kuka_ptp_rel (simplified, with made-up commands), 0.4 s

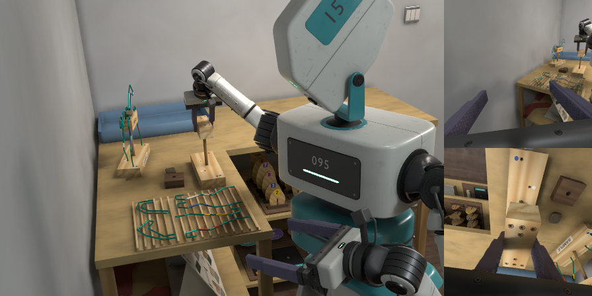R joints -61 40 112 92 -140 112 -136, -111 -776 1009, -21 -40 -89, 88 -47 0, 48. L joints 14 21 6 135 -83 82 -24, 349 54 1089, 16 -98 -15, -98 -17 8, 128. Torso joints 336. Base. Camera 953 680 1639, -57 -73 -37, -77 64 -7

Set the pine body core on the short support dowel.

R: PTP_REL {A1 0.43, A2 -0.49, A3 -0.83, A4 0.27, A5 -0.13, A6 -0.78, A7 0.23}
R: GRIP(69.8)
L: PTP_REL {A1 0.08, A2 -0.01, A3 -0.11, A4 0.04, A5 -0.10, A6 -0.03, A7 0.10}
